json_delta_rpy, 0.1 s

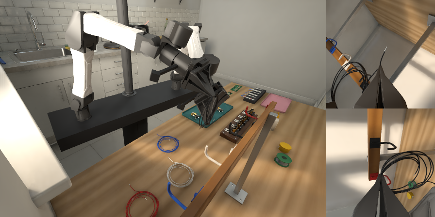R 567 -75 1126, 91 24 -34, -35 -1 -94, 1. L 545 -30 1005, 80 -52 -29, 22 71 -67, 0. Camera 779 -412 1308, -65 55 -52, 63 78 4

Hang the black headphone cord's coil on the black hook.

{"right": {"position": {"x": 7.9, "y": -0.5, "z": -2.1}, "rotation": {"roll": -0.1, "pitch": 0.0, "yaw": -0.4}, "grip": 0.00}, "left": {"position": {"x": 8.5, "y": 1.0, "z": -1.4}, "rotation": {"roll": -0.2, "pitch": 0.0, "yaw": 0.2}}}
